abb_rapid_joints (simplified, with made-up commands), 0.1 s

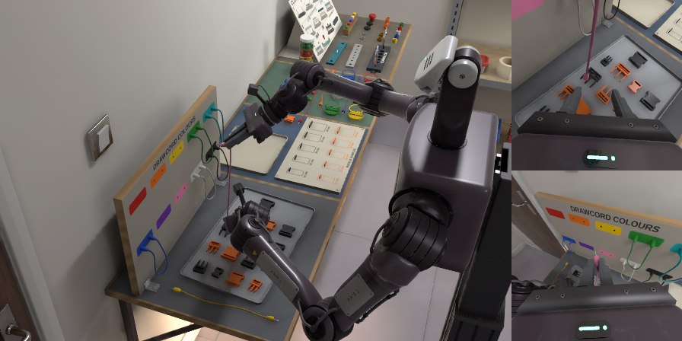R joints 56 46 -38 113 -67 -31 98, 600 -108 327, 70 40 -58, 49 -87 0, 9. L joints 25 11 -32 89 -52 -48 40, 555 -55 80, 41 -52 -75, -78 -62 0, 56. Torso joints 767. Base. Camera 77 1091 1276, 27 -73 -63, -94 -35 0
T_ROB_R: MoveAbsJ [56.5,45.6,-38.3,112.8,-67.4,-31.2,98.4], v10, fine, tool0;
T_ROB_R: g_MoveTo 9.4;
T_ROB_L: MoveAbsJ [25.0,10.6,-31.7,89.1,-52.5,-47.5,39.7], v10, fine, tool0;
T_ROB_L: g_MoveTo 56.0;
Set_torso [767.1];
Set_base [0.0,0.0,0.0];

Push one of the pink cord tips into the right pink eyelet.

T_ROB_R: MoveAbsJ [56.4,45.7,-38.3,112.9,-67.4,-31.2,98.5], v10, fine, tool0;
T_ROB_R: g_MoveTo 0.1;
T_ROB_L: MoveAbsJ [26.7,9.6,-32.2,86.2,-53.4,-46.0,38.1], v150, fine, tool0;
Set_base [0.0,0.1,0.0];
